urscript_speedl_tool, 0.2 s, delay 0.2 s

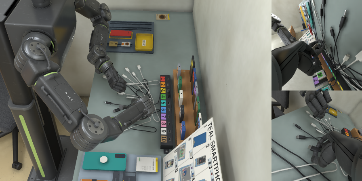R -19 1084 931, -29 96 3, 10 0 99, 3, tips 15 28 90, 16 50 92, 6 38 52, -9 36 47, -19 36 42. L -36 1021 1030, 86 51 -7, 9 -2 100, 0, tips 15 -33 90, 16 -43 91, 6 -37 57, -9 -35 51, -18 -34 46. Base. Camera 1109, 0 71 71, 100 0 0

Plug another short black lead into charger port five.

speedl(in_tool([-0.038, 0.030, -0.037, -0.03, -0.70, -0.04]), a=5) # right
rq_move(255) # right
set_thumb([0.000, 0.000, 0.000]) # right
set_index([0.000, 0.000, 0.000]) # right
set_middle([0.000, 0.000, 0.000]) # right
set_ring([0.000, 0.000, 0.000]) # right
set_little([0.000, 0.000, 0.000]) # right
speedl(in_tool([-0.096, 0.123, 0.143, -0.20, -0.41, -0.09]), a=5) # left
rq_move(255) # left
set_thumb([0.000, 0.000, 0.000]) # left
set_index([-0.001, 0.005, -0.005]) # left
set_middle([0.000, 0.000, 0.000]) # left
set_ring([0.000, 0.000, 0.000]) # left
set_little([0.000, 0.000, 0.000]) # left
set_base([0.000, 0.000, 0.00])
